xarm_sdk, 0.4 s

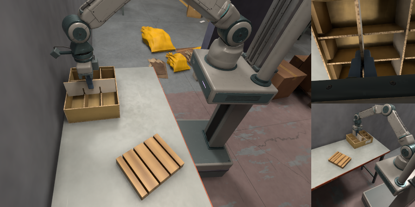R 664 163 114, -4 -1 -100, 15 -99 0, 3. Base. Camera 500 728 576, -14 -70 -70, -99 9 11
arm.set_servo_cartesian([664.3, 162.9, 114.3, 180.0, 2.4, 8.6])
arm.set_gripper_position(25)
base.move(0.0, 0.0, 0.0)

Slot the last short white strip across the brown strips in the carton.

arm.set_servo_cartesian([661.4, 162.5, 68.3, 180.0, 0.1, 8.5])
arm.set_gripper_position(0)
